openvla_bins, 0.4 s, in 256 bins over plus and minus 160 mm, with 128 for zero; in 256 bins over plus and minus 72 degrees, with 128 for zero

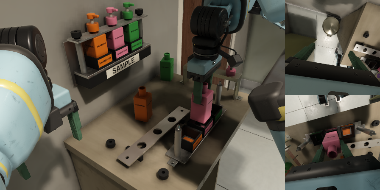R 172 0 678, 6 84 53, -61 45 -65, 47. L -176 110 462, 6 84 54, 61 -46 65, 110. Base. Camera 1309, -6 -84 -54

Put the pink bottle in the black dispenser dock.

129 148 141 128 128 128 100 128 128 128 128 128 128 255 128 128 128
